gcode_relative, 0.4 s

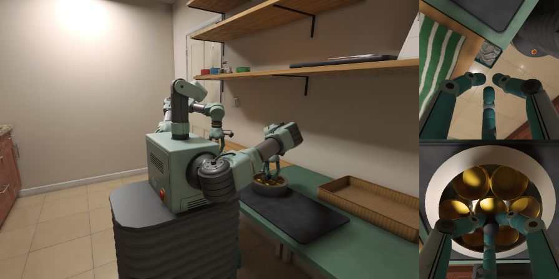R 553 67 82, -2 -1 -100, -52 -86 2, 17, tips 0 -14 146, 15 10 146, -15 10 146. L 364 295 180, 0 0 -100, -49 -87 0, 12, tips 0 14 147, 12 -7 147, -12 -7 147. Base. Camera -269 -699 546, 49 84 -24, 86 -51 1

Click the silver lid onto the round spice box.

T1 G91 G1 X0.3 Y-0.7 Z-4.1 A0.0 B0.0 C0.0 S2.8
T2 G91 G1 X0.0 Y0.0 Z0.0 A0.0 B0.0 C0.0 S12.0
